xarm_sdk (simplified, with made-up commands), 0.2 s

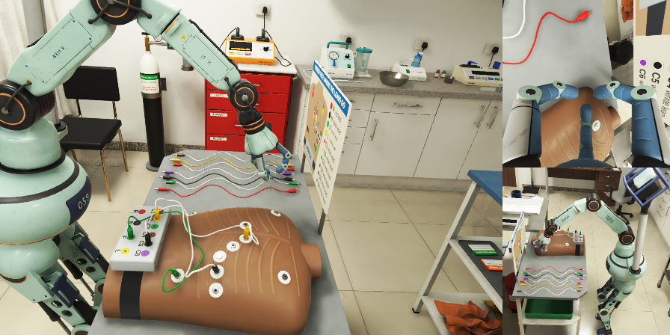R 646 -8 130, 40 -7 -91, 60 -73 32, 25, tips 0 -21 133, 18 10 133, -18 10 133. Base. Camera 538 -828 631, 5 86 -50, 100 -2 6
arm.set_servo_cartesian([645.5, -8.4, 129.6, 160.7, -14.5, 44.5])
arm.set_gripper_position(152)
arm.move_thumb(0.0, -21.0, 133.0)
arm.move_index(18.0, 10.2, 132.8)
arm.move_middle(-17.9, 10.0, 132.7)
base.move(0.0, 0.0, 0.0)

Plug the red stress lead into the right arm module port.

arm.set_servo_cartesian([664.9, 34.6, 108.9, 161.9, -20.4, 38.2])
arm.set_gripper_position(153)
arm.move_index(18.2, 10.1, 132.4)
arm.move_middle(-18.5, 10.1, 133.2)
base.move(-0.1, 0.2, 0.0)
